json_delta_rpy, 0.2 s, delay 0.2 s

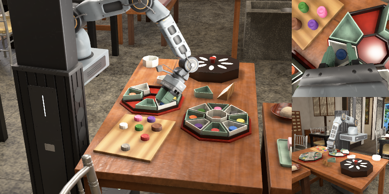R 59 -401 46, -55 45 -71, 63 77 0, 35. Base. Camera -1519 -919 834, 85 32 -42, 34 -94 -2

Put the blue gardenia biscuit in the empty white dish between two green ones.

{"arm": {"position": {"x": -0.8, "y": 0.2, "z": 14.8}}}
